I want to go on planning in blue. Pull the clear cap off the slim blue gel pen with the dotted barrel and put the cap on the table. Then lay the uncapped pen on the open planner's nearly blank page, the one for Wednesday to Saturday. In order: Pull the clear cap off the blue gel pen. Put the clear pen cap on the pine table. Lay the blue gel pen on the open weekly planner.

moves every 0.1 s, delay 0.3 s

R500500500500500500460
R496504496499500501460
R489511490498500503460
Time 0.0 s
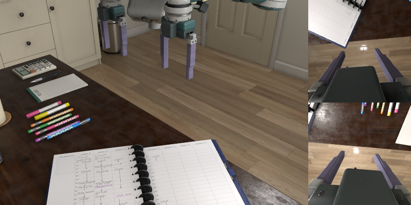C531 R467599488500600500433500574080e437545534 L513597444500600500433500574080e568545445

R482520483496501505500
R476526477494501506500
R472531473492501507460
R470535472492500508466
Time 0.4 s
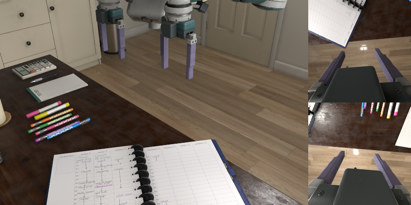C531 R463603485497600498433499574070e437546534 L513597444500600500433500574080e568545445

R470537472492500509500
R472538473492501509500
R473541474492501508500
R476543477491501508500
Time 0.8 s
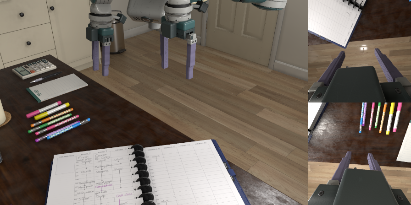C531 R452616475487599489434499575034e439552533 L513597444500600500433500574080e568545445

R480542481492500508500
R486538486493500507500
R492531491495500505500
R496524495
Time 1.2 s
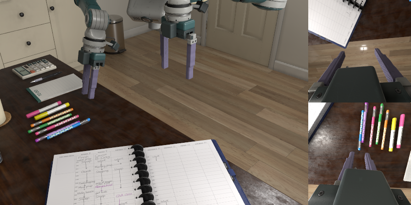C531 R443632466476595480435500576027e444561530 L513597444500600500433500574080e568545445

R498515498
R499507499499500501500
hold
hold
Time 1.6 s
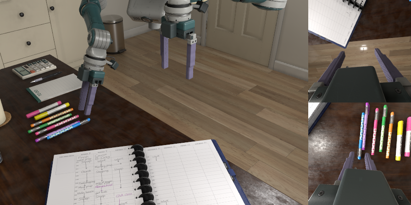C531 R440642464472593476435500576027e448566529 L513597444500600500433500574080e568545445

hold
R501507502
R503514503
R502518502
R500515499
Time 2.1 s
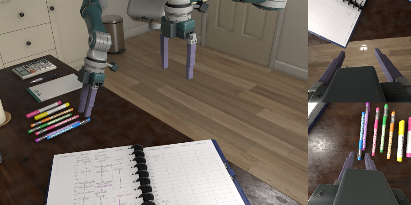C531 R440642464471593475435500576027e449567529 L513597444500600500433500574080e568545445

R498511498
R499506498500500500472
R499503499
R500502499
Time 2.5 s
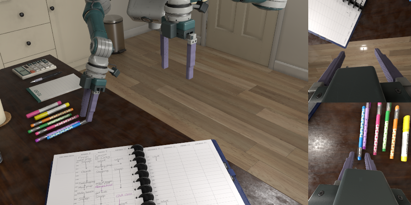C531 R441649464471593476435500576027e452570529 L513597444500600500433500574080e568545445

hold
hold
hold
hold
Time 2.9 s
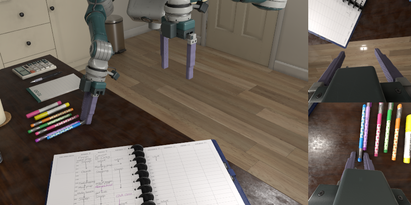C531 R440650464471593476435500576013e453571528 L513597444500600500433500574080e568545445

hold
R500493500 L488503496502498503460
R502485500500500499500 L475507492505495506460
R507474498498497497500 L460512487507492510460
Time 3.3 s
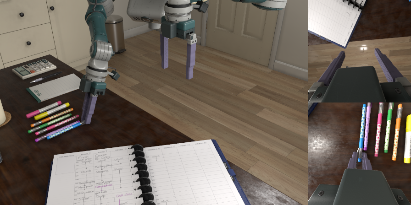C531 R440650464471593476435500576012e453571528 L513597444500600500433500574080e568545445

R515468496496493495500 L452515485509490512460
R527464493494489492500 L446517484510489514461
R538465491493487490500 L445518485510489514500
R547469489492485489500 L445521486509489515500
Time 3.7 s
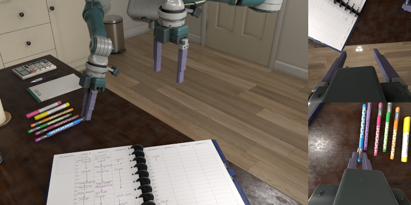C531 R442643463474593473433503574012e447566531 L503600441491599507428489569062e561548443

R550474489492485489500 L447523488509489514500
R549479489492486489500 L454524491508489513500
R544484490493488490500 L462523494507491511500
R535490493494491492500 L474520498505493509500
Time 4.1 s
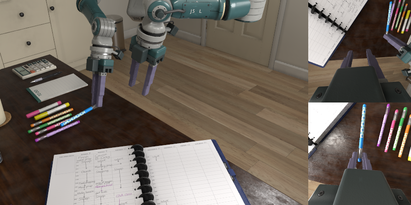C531 R457630459491592461422518560012e442561533 L482608436472594518423467554028e550553442

R526494495496493495500 L483516500503495507500
R514496497498496497500 L491509501501497504500
L496504500
L499501500
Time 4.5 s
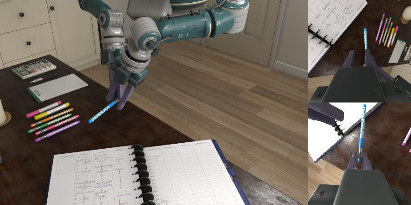C531 R473625456508588453418532546012e442562532 L469616434458588523423452542028e544559443

hold
hold
L497507502501500500500
L494513503
